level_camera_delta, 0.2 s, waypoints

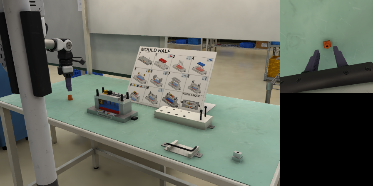R -381 385 1337, 1 100 1, 37 0 -93, 39. Base. Camera 452, -1 30 95, 100 2 0

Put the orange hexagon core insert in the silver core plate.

R500515498 B500500500
